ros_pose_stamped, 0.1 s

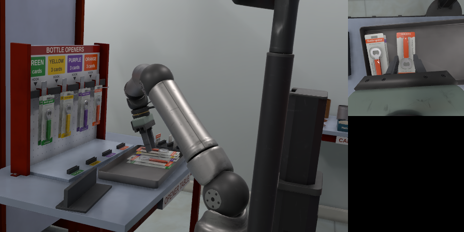R 424 -429 850, -34 -3 -94, -9 100 0, 40. Base. Camera -153 1003 1279, 32 -93 -19, -94 -34 7
pose: {position: {x: 0.4244, y: -0.4287, z: 0.8500}, orientation: {x: 0.042, y: -0.984, z: 0.008, w: 0.175}}
gripper: {position: 0.0396}
base: {forward: 0.0000, left: 0.0000, turn_left: 0.000}

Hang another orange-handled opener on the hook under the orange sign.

pose: {position: {x: 0.4158, y: -0.4295, z: 0.8260}, orientation: {x: 0.025, y: -0.984, z: 0.005, w: 0.175}}
base: {forward: 0.0000, left: -0.0002, turn_left: 0.000}
